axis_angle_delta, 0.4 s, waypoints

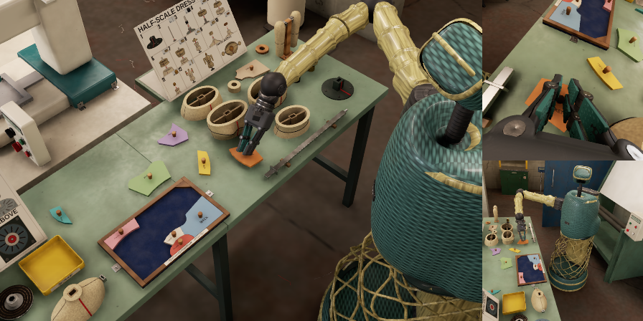R 605 -224 815, 31 61 -73, 89 -46 -1, 13. Camera 385 977 2176, 13 -64 -76, -99 -17 -2

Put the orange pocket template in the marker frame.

position: 7.3 10.2 3.9; rotation: 0.00 -0.01 -1.00 20.9; gripper: 0.0
